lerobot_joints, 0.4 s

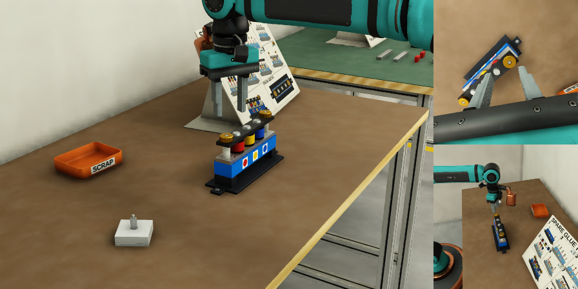R joints 24 -7 99 0 88 21, 540 -213 176, 0 0 -100, 70 71 0, 44. Camera 205 878 573, 29 -87 -39, -95 -31 -1
{"j1.pos": 23.9, "j2.pos": -7.0, "j3.pos": 98.9, "j4.pos": -0.1, "j5.pos": 87.9, "j6.pos": 20.8, "grip.pos": 40}

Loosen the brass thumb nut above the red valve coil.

{"j1.pos": 23.5, "j2.pos": -6.9, "j3.pos": 101.1, "j4.pos": -0.1, "j5.pos": 85.8, "j6.pos": 21.7, "grip.pos": 33}
